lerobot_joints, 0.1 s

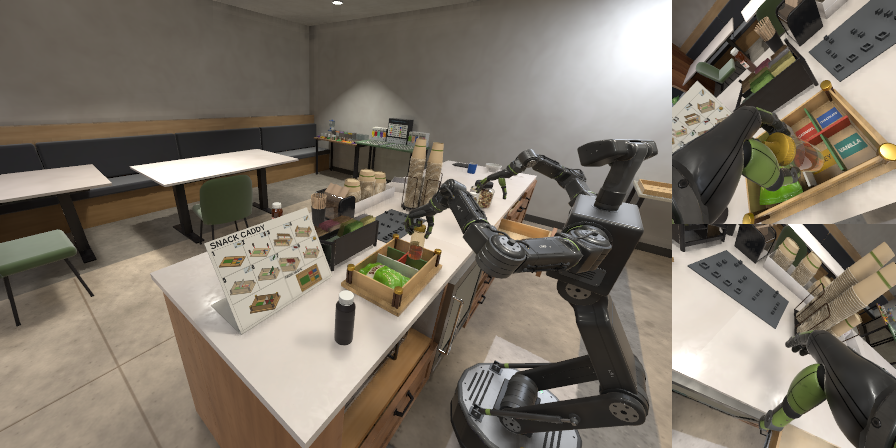R joints 114 73 -84 124 83 -86 51, 421 -287 455, 0 0 -100, 100 0 0, 96, tips 15 -15 121, 21 108 122, 4 109 124, -12 110 120, -28 107 100. L joints 98 63 -80 107 73 -81 46, 511 293 407, -4 0 -100, -100 -4 4, 45, tips 15 -15 124, 24 -75 125, 6 -75 125, -10 -43 56, -22 -42 51. Torso joints 443. Base. Camera 112 1236 888, 60 -68 -43, -74 -67 4
{"right_j1.pos": 113.6, "right_j2.pos": 73.1, "right_j3.pos": -84.4, "right_j4.pos": 123.9, "right_j5.pos": 82.8, "right_j6.pos": -85.9, "right_j7.pos": 50.7, "right_grip.pos": 100, "right_thumb_x.pos": 15.2, "right_thumb_y.pos": -15.2, "right_thumb_z.pos": 121.1, "right_index_x.pos": 20.9, "right_index_y.pos": 108.3, "right_index_z.pos": 122.5, "right_middle_x.pos": 3.8, "right_middle_y.pos": 109.0, "right_middle_z.pos": 123.7, "right_ring_x.pos": -12.3, "right_ring_y.pos": 109.6, "right_ring_z.pos": 119.7, "right_little_x.pos": -28.3, "right_little_y.pos": 107.0, "right_little_z.pos": 100.1, "left_j1.pos": 97.6, "left_j2.pos": 62.7, "left_j3.pos": -79.6, "left_j4.pos": 106.8, "left_j5.pos": 73.3, "left_j6.pos": -81.4, "left_j7.pos": 46.4, "left_grip.pos": 47, "left_thumb_x.pos": 15.4, "left_thumb_y.pos": -15.2, "left_thumb_z.pos": 124.4, "left_index_x.pos": 24.0, "left_index_y.pos": -75.4, "left_index_z.pos": 125.3, "left_middle_x.pos": 6.4, "left_middle_y.pos": -74.9, "left_middle_z.pos": 125.2, "left_ring_x.pos": -10.3, "left_ring_y.pos": -42.7, "left_ring_z.pos": 55.6, "left_little_x.pos": -21.9, "left_little_y.pos": -41.6, "left_little_z.pos": 51.2, "t1.pos": 443.0, "forward.pos": 0.0, "left.pos": 0.0, "turn_left.pos": 0.0}

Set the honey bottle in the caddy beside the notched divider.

{"right_j1.pos": 113.6, "right_j2.pos": 73.1, "right_j3.pos": -84.4, "right_j4.pos": 123.8, "right_j5.pos": 82.7, "right_j6.pos": -85.9, "right_j7.pos": 50.7, "right_grip.pos": 100, "right_thumb_x.pos": 15.1, "right_thumb_y.pos": -15.9, "right_thumb_z.pos": 121.4, "right_index_x.pos": 20.9, "right_index_y.pos": 108.6, "right_index_z.pos": 122.1, "right_middle_x.pos": 3.9, "right_middle_y.pos": 108.7, "right_middle_z.pos": 124.0, "right_ring_x.pos": -12.0, "right_ring_y.pos": 110.5, "right_ring_z.pos": 119.7, "right_little_x.pos": -28.3, "right_little_y.pos": 107.0, "right_little_z.pos": 100.1, "left_j1.pos": 97.7, "left_j2.pos": 62.7, "left_j3.pos": -79.5, "left_j4.pos": 106.8, "left_j5.pos": 73.4, "left_j6.pos": -81.5, "left_j7.pos": 46.5, "left_grip.pos": 32, "left_thumb_x.pos": 18.0, "left_thumb_y.pos": -46.1, "left_thumb_z.pos": 116.4, "left_index_x.pos": 21.9, "left_index_y.pos": -59.7, "left_index_z.pos": 121.7, "left_middle_x.pos": 6.0, "left_middle_y.pos": -61.2, "left_middle_z.pos": 120.6, "left_ring_x.pos": -10.6, "left_ring_y.pos": -42.2, "left_ring_z.pos": 56.2, "left_little_x.pos": -21.2, "left_little_y.pos": -40.8, "left_little_z.pos": 51.9, "t1.pos": 443.0, "forward.pos": -0.2, "left.pos": -0.1, "turn_left.pos": 0.0}
